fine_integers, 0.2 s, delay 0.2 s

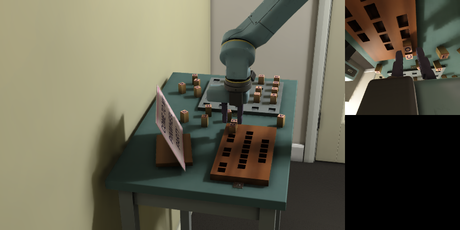R 564 122 875, -1 -1 -100, 100 0 -1, 27. Camera 405 1307 1516, 24 -85 -47, -97 -25 -4
56448,12192,87537,-22143,-22246,249,2703

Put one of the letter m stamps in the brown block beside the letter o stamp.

56586,7304,88262,-22136,-22239,256,2703
